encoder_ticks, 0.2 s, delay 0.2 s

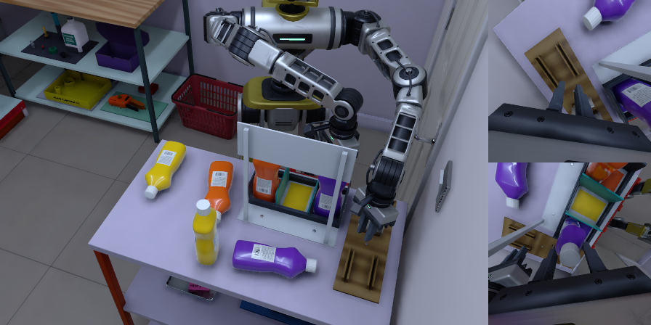R joints 113 -15 -120 55 -50 77 129, 477 102 204, 0 0 -100, -94 -33 0, 50. L joints 91 18 -109 44 -73 70 -41, 626 174 106, 10 -10 -99, -90 -43 -5, 20. Torso joints 479. Base. Camera 1347 -135 1103, -70 0 -72, -1 100 0
3330,1883,679,2670,1479,2918,3515,50,3088,2248,804,2548,1223,2848,1582,20,479,0,0,2048

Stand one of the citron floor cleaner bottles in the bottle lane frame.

3373,1896,704,2672,1491,2958,3499,58,3089,2249,804,2549,1222,2847,1582,20,479,0,0,2048
